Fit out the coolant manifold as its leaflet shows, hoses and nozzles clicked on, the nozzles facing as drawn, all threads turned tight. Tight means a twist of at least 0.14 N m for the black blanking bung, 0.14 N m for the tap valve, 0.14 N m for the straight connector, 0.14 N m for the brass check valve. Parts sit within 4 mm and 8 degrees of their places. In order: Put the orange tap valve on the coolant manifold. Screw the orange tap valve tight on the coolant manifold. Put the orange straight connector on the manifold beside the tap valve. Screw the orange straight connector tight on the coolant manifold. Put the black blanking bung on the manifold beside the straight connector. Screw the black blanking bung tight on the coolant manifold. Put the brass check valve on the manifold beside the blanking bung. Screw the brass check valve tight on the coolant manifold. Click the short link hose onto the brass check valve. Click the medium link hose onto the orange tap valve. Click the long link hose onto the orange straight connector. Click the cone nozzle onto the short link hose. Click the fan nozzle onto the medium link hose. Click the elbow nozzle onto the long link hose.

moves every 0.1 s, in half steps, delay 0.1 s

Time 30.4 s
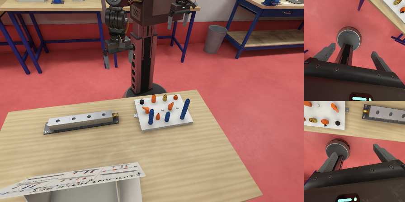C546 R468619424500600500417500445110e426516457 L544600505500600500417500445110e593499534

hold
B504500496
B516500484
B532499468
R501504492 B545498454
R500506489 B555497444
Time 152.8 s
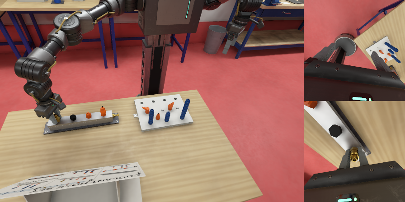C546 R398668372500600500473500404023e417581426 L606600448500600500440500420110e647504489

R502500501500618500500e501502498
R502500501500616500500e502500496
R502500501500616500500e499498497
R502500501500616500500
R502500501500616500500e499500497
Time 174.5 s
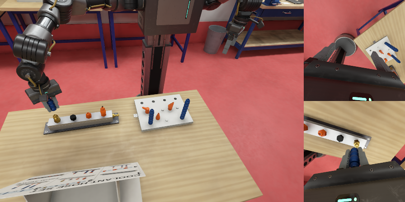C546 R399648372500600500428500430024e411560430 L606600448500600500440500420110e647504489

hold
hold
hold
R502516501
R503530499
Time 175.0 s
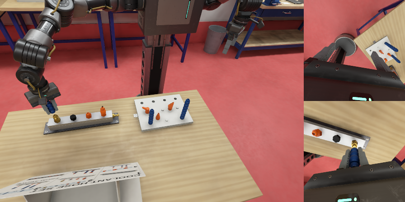C546 R398651372500600500428500430024e412562429 L606600448500600500440500420110e647504489

R501536498e505532494
R501528498e502530495
R499524502
R501516503
R500510500
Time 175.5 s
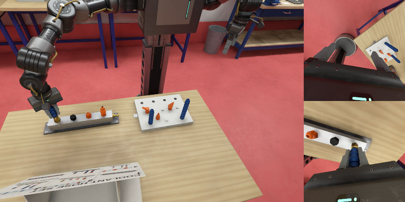C546 R398659372500600500428500430024e413568428 L606600448500600500440500420110e647504489

hold
hold
R502502501
hold
hold
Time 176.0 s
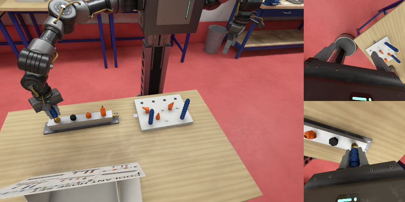C546 R398660372500600500428500431024e413568428 L606600448500600500440500420110e647504489

hold
R502510501
R502518501
R502526501
R502532501
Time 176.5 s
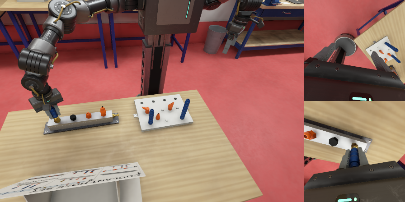C546 R398660372499600499428499431024e413569428 L607600449500600499440499420110e647504489

hold
R502532501
hold
hold
R502522501
R502512501
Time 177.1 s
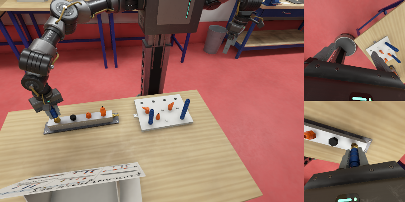C546 R398660372499600499428499431024e414570427 L607600449500600499440499420110e647504489

R502502501
R502496501
R502494501
hold
hold
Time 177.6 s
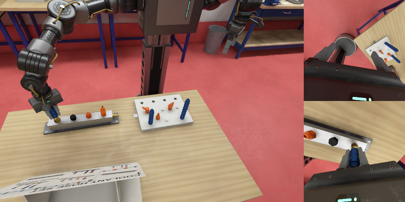C546 R398660372500600500428500431024e413569428 L606600448500600500440500420110e647504489

R503494499500500500518
hold
hold
R502494501
hold
hold
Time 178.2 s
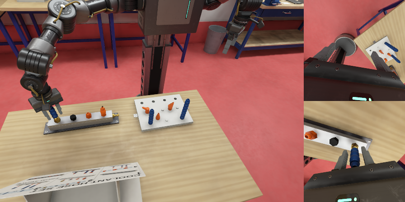C546 R398659372500600500428500430042e413568428 L606600448500600500440500420110e647504489

hold
hold
hold
R502474501
R500446500
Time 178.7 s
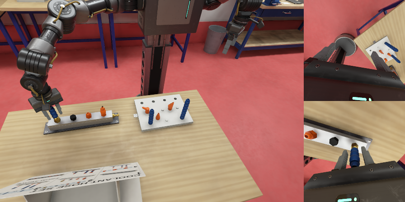C546 R398659372500600500428500431042e413568428 L606600448500600500440500420110e647504489

R500414500
R505398502
R523402504500496500500
R544420505500490500500
R575456508502484501500e496464509
